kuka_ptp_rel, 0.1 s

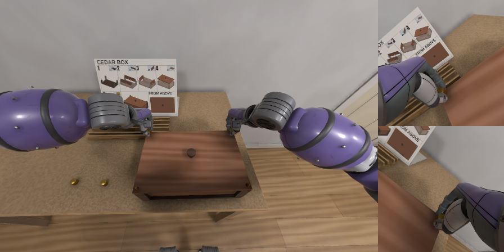R joints 66 52 -49 125 37 -82 51, 481 -168 128, 0 0 -100, 99 11 0, 11, tips 17 33 124, 21 58 124, 4 60 125, -12 55 121. L joints 105 58 -94 128 42 -71 76, 471 158 136, 0 0 -100, -100 6 0, 11, tips 14 -34 124, 20 -59 125, 3 -61 125, -13 -55 122. Torso joints 441. Base. Head 0 49. Camera 160 0 522, 66 0 -75, 0 -100 0

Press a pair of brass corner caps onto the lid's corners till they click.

R: GRIP(0.0)
L: PTP_REL {A1 -0.04, A2 -0.01, A3 -0.02, A4 -0.01, A5 -0.06, A6 0.02, A7 0.02}
L: GRIP(0.2)
